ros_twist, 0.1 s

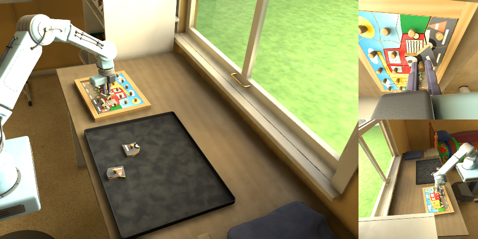R 543 369 848, 1 1 -100, -94 -35 -1, 13. Base. Camera 254 -912 1689, 37 70 -61, 91 -41 7

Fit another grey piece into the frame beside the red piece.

twist: {linear: {x: -0.062, y: 0.105, z: -0.007}, angular: {x: 0.00, y: 0.04, z: -1.19}}
gripper: {position: 0.009}
cmd_vel: {linear: {x: 0.000, y: 0.000}, angular: {z: 0.00}}
